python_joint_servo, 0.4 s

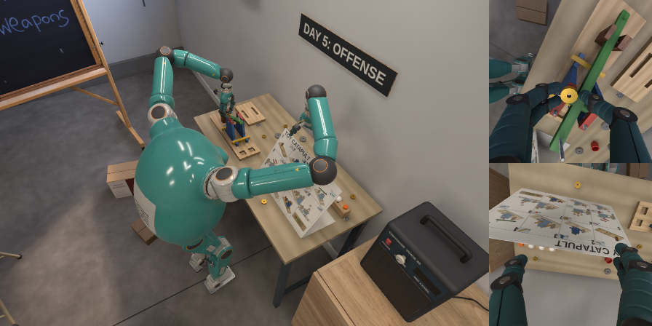R joints 111 74 -67 98 111 -105 -36, 453 -239 340, 0 0 -100, 0 100 0, 126, tips 0 -75 146, 12 74 147, -12 74 147. L joints 124 82 -113 113 -71 70 64, 428 282 178, -2 -1 -100, 96 28 -2, 26, tips 0 22 145, 12 -21 147, -12 -21 146. Torso joints 462. Base. Camera -309 -760 1204, 42 51 -75, 77 -64 -1
right.servo_j([1.939, 1.285, -1.172, 1.718, 1.941, -1.836, -0.635])
right.gripper.move(0.126)
right.move_thumb(0.000, -0.075, 0.146)
right.move_index(0.012, 0.074, 0.147)
right.move_middle(-0.012, 0.074, 0.147)
left.servo_j([2.161, 1.426, -1.971, 1.978, -1.234, 1.228, 1.115])
left.gripper.move(0.026)
left.move_thumb(0.000, 0.022, 0.145)
left.move_index(0.012, -0.021, 0.147)
left.move_middle(-0.012, -0.021, 0.146)
torso.move(0.462)
base.move(0.000, 0.000, 0.000)

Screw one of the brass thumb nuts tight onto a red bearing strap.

right.servo_j([1.920, 1.278, -1.153, 1.715, 1.933, -1.842, -0.634])
left.servo_j([2.206, 1.440, -2.040, 1.991, -1.224, 1.178, 2.060])
left.move_middle(-0.012, -0.020, 0.146)
